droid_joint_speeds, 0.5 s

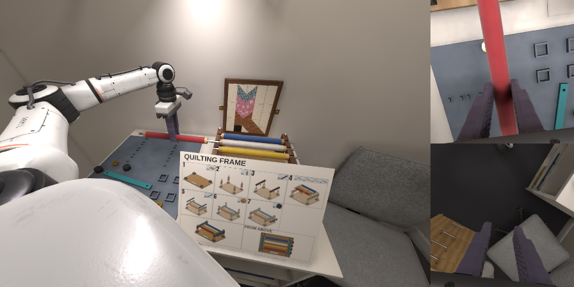R joints 132 78 -99 119 -66 113 -97, 321 -360 325, 0 0 -100, 61 79 0, 34. L joints 94 80 -90 88 92 -97 129, 408 518 170, -5 -2 -100, -86 -51 6, 27. Torso joints 398. Base. Head 40 40. Camera 135 55 556, 58 49 -64, 64 -76 0

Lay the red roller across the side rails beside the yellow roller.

[0.05, -0.01, -0.04, -0.01, 0.01, 0.00, 0.00, 0.73, 0.11, -0.47, -0.04, 0.05, 0.16, -0.06, 0.54, 0.99, -0.005, 0.000, 0.000, 0.000, 0.00, 0.00]
